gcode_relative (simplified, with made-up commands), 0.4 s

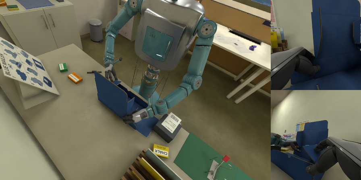R 453 -96 86, 29 78 -55, 81 10 58, 61, tips 15 9 125, 21 83 126, 4 88 125. L 598 114 47, 26 -69 -67, -94 -1 -35, 0, tips 16 -45 121, 21 -57 125, 4 -54 123. Base. Camera 901 276 728, -58 -27 -77, -56 81 15

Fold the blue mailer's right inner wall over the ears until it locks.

T1 G91 G1 X1.0 Y3.4 Z-3.5 A-5.6 B3.8 C2.6 S41.8
T1 M100 (thumb) -0.1 2.6 -1.1
T1 M100 (index) -0.1 -2.9 0.0
T1 M100 (middle) -0.3 -2.3 -0.6
T2 M100 (thumb) -0.5 0.5 1.0
